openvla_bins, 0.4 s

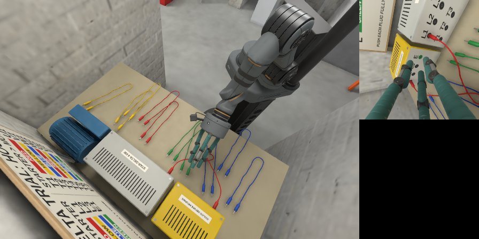R 59 170 634, -45 88 17, -61 -44 66, 30. Base. Camera 831, 3 -45 -90

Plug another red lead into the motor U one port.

72 86 147 126 128 128 59 128 128 128
